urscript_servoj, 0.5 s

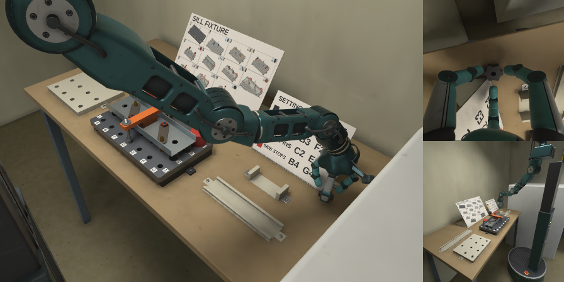R joints 15 39 42 -15 -43 -157, 617 -162 41, -1 0 -100, -86 51 0, 46, tips 0 -31 152, 27 16 153, -27 16 153. Torso joints 809. Base. Camera -11 -527 776, 42 63 -66, 84 -55 1
servoj([0.2554, 0.6768, 0.7315, -0.2663, -0.7514, -2.7345])
rq_move(176)
set_thumb([0.000, -0.031, 0.152])
set_index([0.027, 0.016, 0.153])
set_middle([-0.027, 0.016, 0.153])
set_torso([0.809])
set_base([0.000, 0.000, 0.0000])

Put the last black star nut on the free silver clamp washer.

servoj([0.2546, 0.7233, 0.5614, -0.3109, -0.6310, -2.6774])
set_index([0.027, 0.015, 0.152])
set_base([0.000, 0.000, 0.0003])
